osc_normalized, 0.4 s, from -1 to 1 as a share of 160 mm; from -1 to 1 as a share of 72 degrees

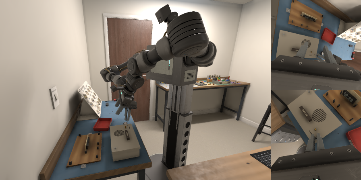R 412 -12 112, 39 42 -82, 73 -69 -1, 8. L 506 52 234, 28 -45 -85, -33 -87 35, 52. Base. Camera 762 638 518, -52 -81 -27, -84 54 0

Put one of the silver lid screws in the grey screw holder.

[-0.074, -0.554, -0.011, -0.003, 0.003, -0.202, 1.00, 0.000, 0.000, 0.000, 0.000, 0.000, 0.000, 0.06, 0.000, 0.000, 0.000]
